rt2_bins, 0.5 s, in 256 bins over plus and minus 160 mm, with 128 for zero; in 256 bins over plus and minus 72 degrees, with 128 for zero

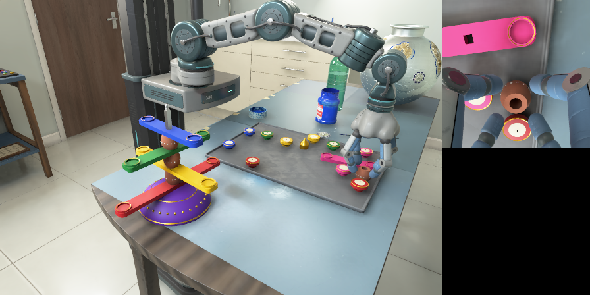R 717 30 51, 0 0 -100, 80 -60 0, 50, tips 0 -34 157, 35 0 158, 0 34 158, -34 0 157. Base. Camera 913 -748 458, -61 66 -45, 73 68 -1

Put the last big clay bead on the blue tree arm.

0 128 128 117 128 128 128 186 128 132 128 124 128 128 128 124 128 132 128 128 128 128 128
